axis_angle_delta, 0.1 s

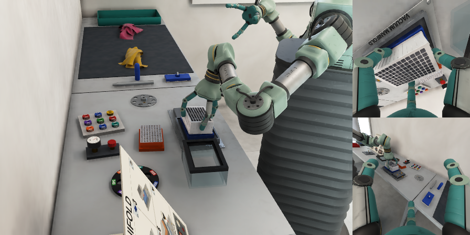R 397 -209 290, 38 92 -7, 87 -38 -30, 142, tips 0 -82 147, 71 41 147, -71 41 147. L 417 320 67, 22 18 -96, -50 86 5, 92, tips 0 55 147, 47 -26 147, -47 -26 147. Base. Camera 152 1350 683, 28 -82 -50, -94 -33 2

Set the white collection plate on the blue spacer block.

right position: 0.0 0.0 0.0; rotation: -0.34 -0.94 0.07 0.1
left position: -0.1 -0.2 -0.1; rotation: -0.78 0.62 0.00 1.0; gripper: 7.7; thumb: 0.0 -1.1 0.0; index: -2.4 0.7 -0.3; middle: 2.4 0.8 -0.3
base: 0.0 0.0 0.0
